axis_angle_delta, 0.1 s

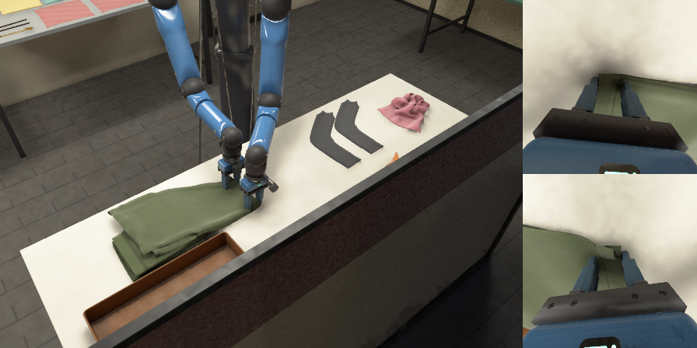R 456 116 15, 6 -5 -100, -76 64 -8, 43. L 541 223 16, 7 -5 -100, 77 -64 9, 43. Base. Camera 1640 483 1246, -71 -15 -69, -20 98 0

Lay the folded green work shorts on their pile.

right position: 0.2 -0.2 -0.2; rotation: -0.60 -0.03 0.80 0.6; gripper: 3.8
left position: 0.1 -0.1 -0.3; rotation: -0.14 0.99 0.01 0.3; gripper: 3.8
base: 0.0 0.0 0.0
